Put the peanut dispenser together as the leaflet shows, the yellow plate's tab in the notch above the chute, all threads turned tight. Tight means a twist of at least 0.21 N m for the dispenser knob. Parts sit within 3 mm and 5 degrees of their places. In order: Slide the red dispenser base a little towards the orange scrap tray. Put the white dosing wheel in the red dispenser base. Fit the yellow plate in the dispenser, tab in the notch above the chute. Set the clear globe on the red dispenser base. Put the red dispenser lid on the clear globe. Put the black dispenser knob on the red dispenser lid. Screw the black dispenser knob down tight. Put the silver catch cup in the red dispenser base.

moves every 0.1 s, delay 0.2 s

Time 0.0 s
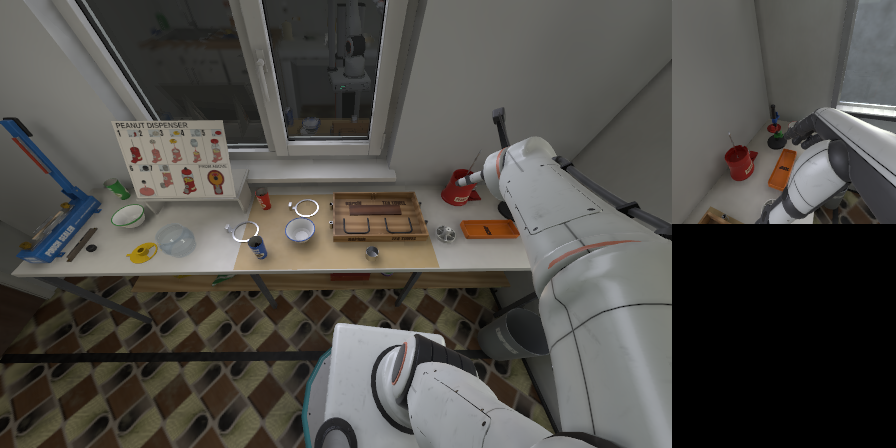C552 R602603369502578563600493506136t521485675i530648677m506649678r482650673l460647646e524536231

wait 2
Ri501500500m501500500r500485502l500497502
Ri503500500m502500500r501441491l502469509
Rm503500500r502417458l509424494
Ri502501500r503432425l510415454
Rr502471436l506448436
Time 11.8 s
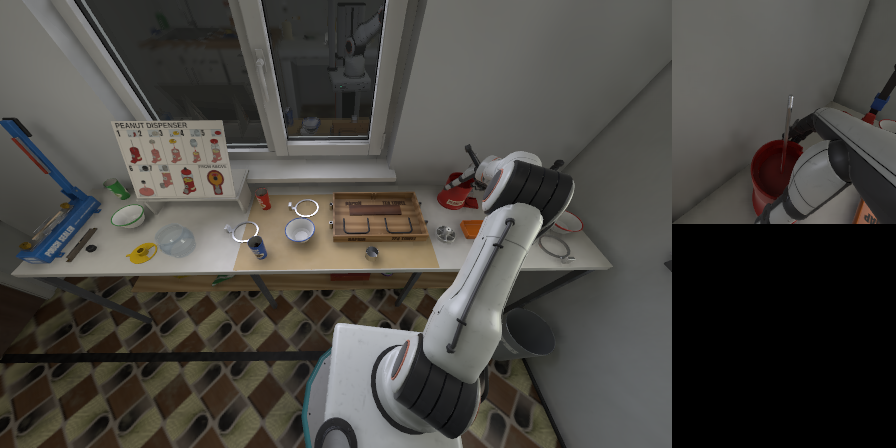C552 R636672444477587544589500546135t521489676i533645678m509645678r486558590l470556583e575570318

R506472486l501500501
R507469484r500499501
R508465484
R507464484
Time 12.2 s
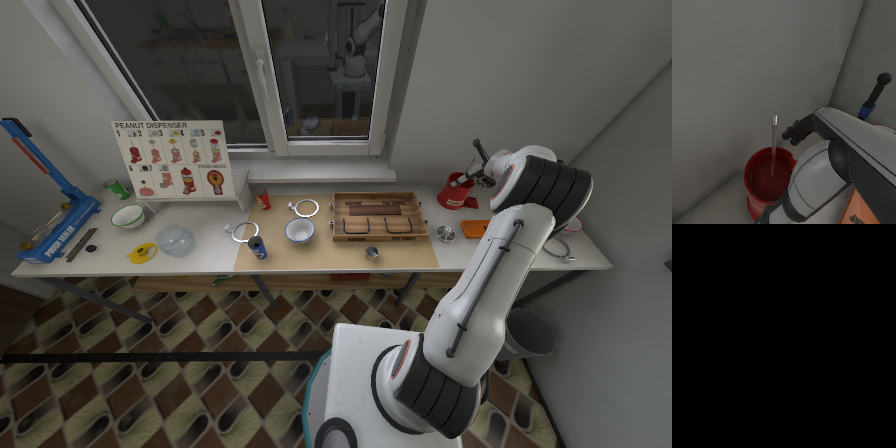C552 R638665440477587545589500545136t521488676i534645678m509645678r486558593l469556584e574564313

R507465484
R506471486
R504479490
R502489494
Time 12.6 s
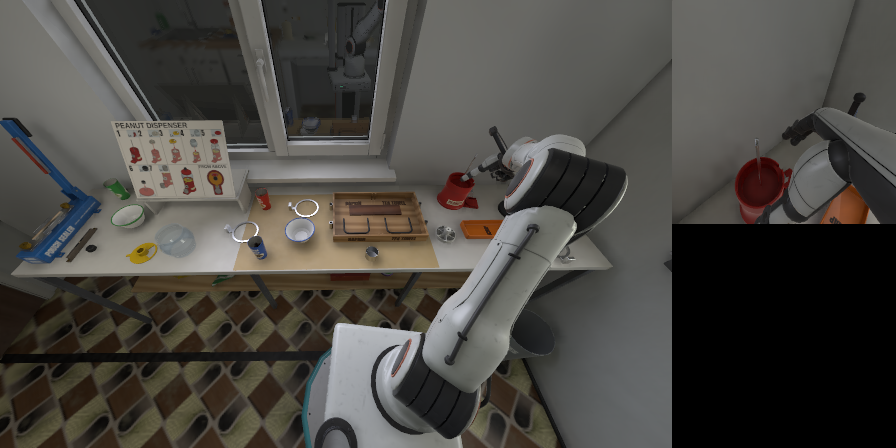C552 R642650433477587545589500545136t521488676i534645678m509645678r486557593l470556585e573557306

R501495497
hold
hold
hold
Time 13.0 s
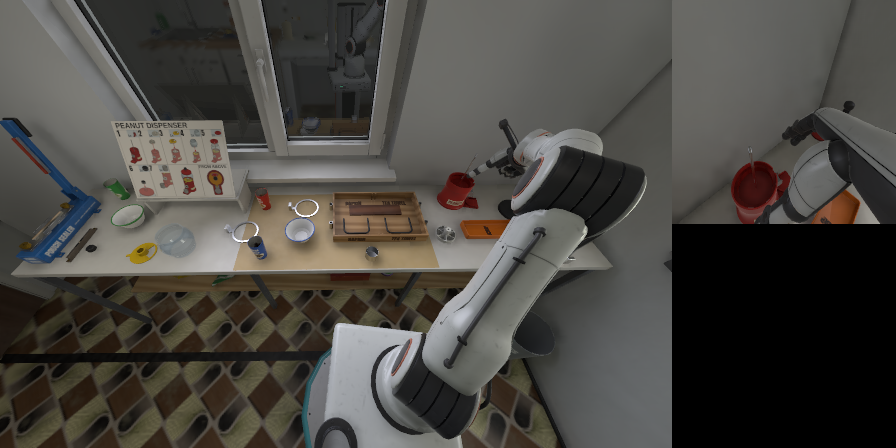C552 R644643430477587544589500546136t521488676i534645678m509645678r486557594l470556585e572555303

Ri499500500m500498500
Rt500499500i496501500m499479499
Rt500498500i492502499m498439478
Rt500497499i490502498m499425444
Ri492502499m501448435
Ri497502499m501481456
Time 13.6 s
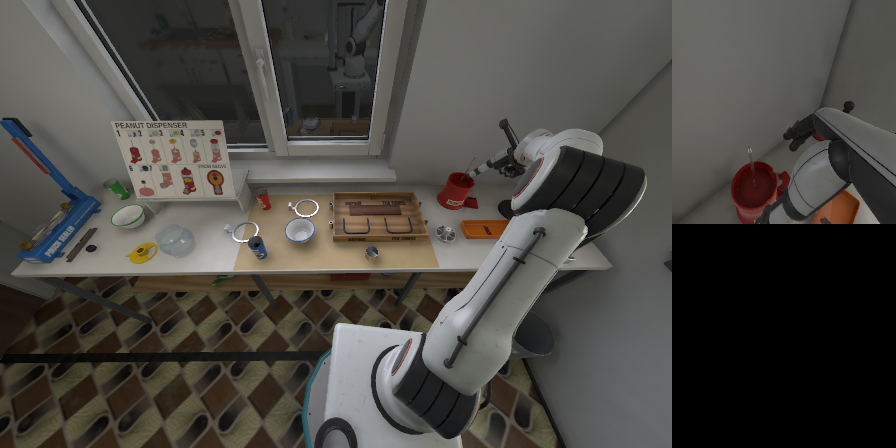C552 R644643430477587544589500546123t521487676i529647678m507614673r486557594l470556585e572555303

Ri499501500m501496483
Rt500499500m501499494
hold
Rm500500499
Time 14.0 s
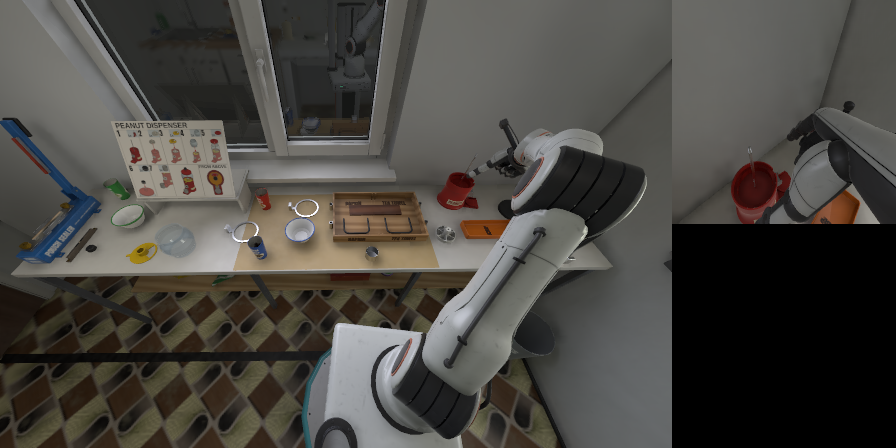C552 R644643430477587544589500546099t521485675i522649676m508562608r486557594l470556585e572555303

R497500495500501501500t500511502i499495502
R495503489500503502500i499489502
R490508478500505504500t500512501
R484514468499507506500t500510499i500489500
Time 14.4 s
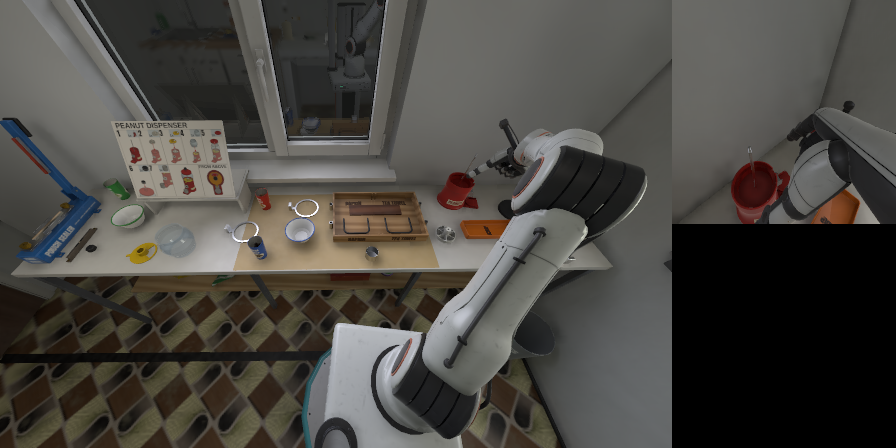C552 R643643429477587544589501545096t521487676i522647677m509562606r486557594l470556585e572554303

R479518461498508507500t500509500i500489500
R475521458497507507500t500510500i500489500
R475521457498506505500t500512500i500488500
R477521455499506501500t500510500i500489500
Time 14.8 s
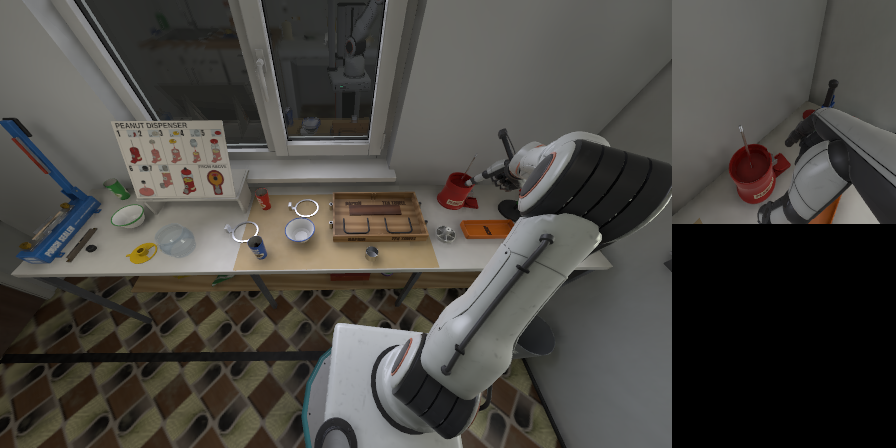C552 R638647419475585546593507537074t521502677i521633678m509562606r486557594l470556585e567548297

R478519453501505497500t500509500i500489500
R476517452505504492500t500509500i500488500
R475516453506503491500t500509500i500488500
R472517455506502494500t500509500i500488500
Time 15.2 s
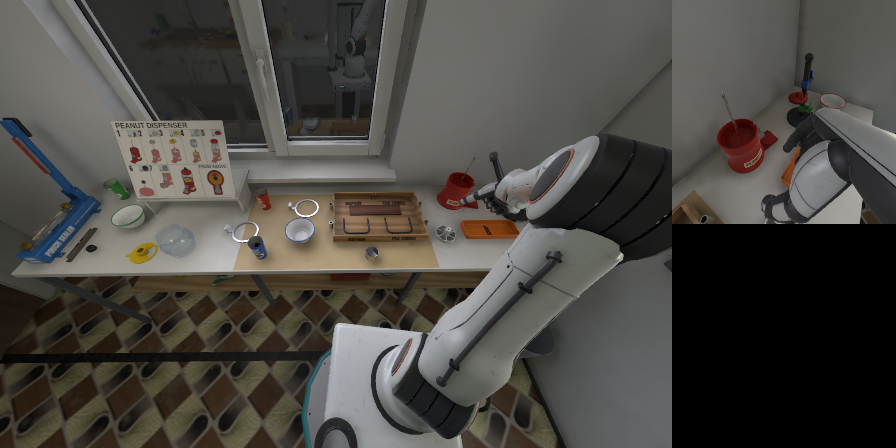C552 R627657398478584549596510527052t521515677i521616678m509562606r486557594l470556585e560541287

R471518459505503498500t500509500i500494500
R472520462504504501500t500510500i500494500
R477518468504504503500t500501499i500495499
R485513477503503503500t501508498i501486498m500500497r500500498l500500498
